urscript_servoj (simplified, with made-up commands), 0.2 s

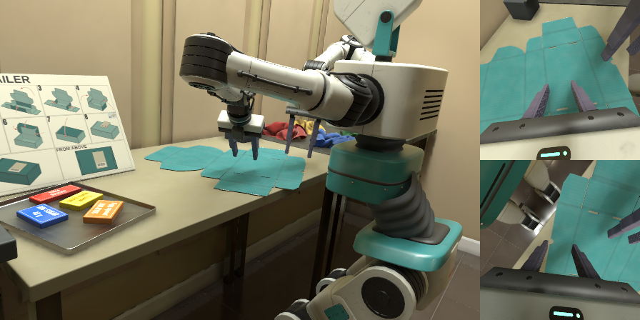R joints 118 17 -103 125 -74 71 -20, 299 -20 71, 7 4 -100, 85 53 8, 61. L joints 115 63 -122 130 -89 36 0, 415 109 57, 29 -57 -77, -90 -43 -2, 56. Torso joints 250. Base. Camera -286 968 334, 62 -74 -26, -75 -66 8
right: servoj([2.0626, 0.3050, -1.7938, 2.1742, -1.2837, 1.2415, -0.3435])
right: rq_move(133)
left: servoj([2.0046, 1.0930, -2.1290, 2.2758, -1.5515, 0.6306, 0.0021])
left: rq_move(144)
set_torso([0.250])
set_base([0.000, 0.000, 0.0000])

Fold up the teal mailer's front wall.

right: servoj([2.0356, 0.2666, -1.8393, 2.1997, -1.3507, 1.1865, -0.2229])
left: servoj([1.8849, 1.0840, -2.1127, 2.2842, -1.7351, 0.5860, 0.1482])
set_base([0.000, 0.000, 0.0003])
